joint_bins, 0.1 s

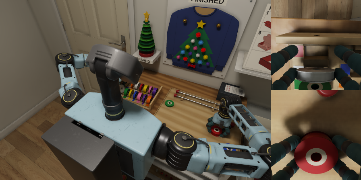R joints 80 74 -89 106 -95 82 -59, 444 -356 23, 0 0 -100, 2 -100 0, 42, tips 19 -28 130, 19 30 130, -19 30 131, -19 -29 131. L joints 110 60 -118 107 -89 83 46, 460 307 65, -1 14 -99, 100 4 0, 48, tips 19 32 131, 19 -32 131, -19 -34 131, -19 34 131. Torso joints 636. Base. Camera -216 -259 802, 63 40 -66, 51 -86 -4

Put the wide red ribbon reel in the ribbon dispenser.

131 129 131 129 130 133 128 61 128 128 128 128 128 128 128 128 128 128 128 128 129 117 123 129 122 133 140 110 128 128 128 128 128 128 128 128 127 128 128 128 128 128 128 128
